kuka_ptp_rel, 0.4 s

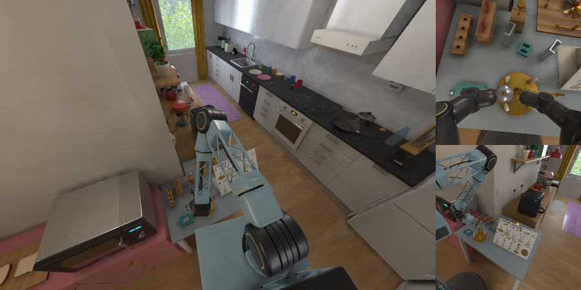R joints -7 75 26 137 25 -67 64, 455 223 205, 52 9 -85, 25 -97 5, 32, tips 0 -29 158, 30 125 157, 0 27 161, -30 124 157. Torso joints 889. Base. Camera 17 184 1240, 66 -17 -73, -25 -97 0

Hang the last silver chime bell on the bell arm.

PTP_REL {A1 1.69, A2 -4.14, A3 -1.64, A4 -1.90, A5 -3.57, A6 8.21, A7 -5.13}
GRIP(27.4)
SET_thumb({thumb_x 0.0, thumb_y 1.7, thumb_z -0.7})
SET_index({index_x 0.0, index_y -1.3, index_z -0.2})
SET_middle({middle_x 0.0, middle_y -2.6, middle_z 0.0})
SET_ring({ring_x 0.0, ring_y 1.0, ring_z -0.5})
